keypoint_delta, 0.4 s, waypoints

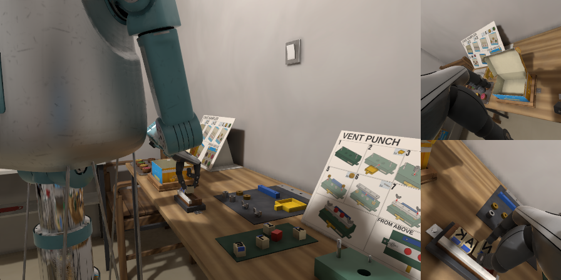R -79 298 1007, 0 100 -1, 91 0 40, 11, tips 15 28 124, 15 63 125, 7 44 63. L -276 29 1082, 0 100 0, -36 0 -93, 96, tips 15 12 123, 21 -106 124, 4 -106 125. Base. Camera 370, 0 14 99, 100 2 0

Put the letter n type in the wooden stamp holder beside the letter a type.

R500512500510499506490499497t502517495i503484495m500500500 L500500500 B500500500
